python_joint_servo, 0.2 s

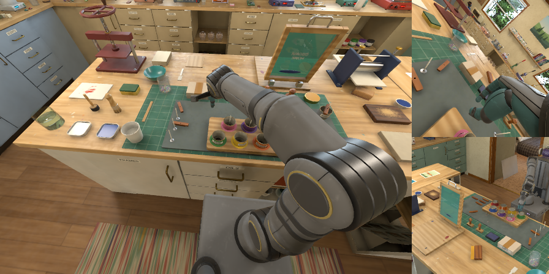R joints -18 0 10 106 -23 35 32, 481 189 155, 9 -2 -100, 98 18 8, 8, tips 13 25 104, 13 53 105, 5 37 62. Torso joints 470. Base. Head 6 54. Camera 12 166 572, 58 6 -81, 10 -99 0
arm.servo_j([-0.318, 0.008, 0.170, 1.859, -0.409, 0.619, 0.554])
arm.gripper.move(0.008)
arm.move_thumb(0.013, 0.025, 0.104)
arm.move_index(0.013, 0.053, 0.105)
arm.move_middle(0.005, 0.037, 0.062)
torso.move(0.470)
base.move(0.000, 0.000, 0.000)
head.move(0.102, 0.950)

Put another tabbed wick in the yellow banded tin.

arm.servo_j([-0.395, 0.176, 0.228, 1.664, -0.470, 0.708, 0.655])
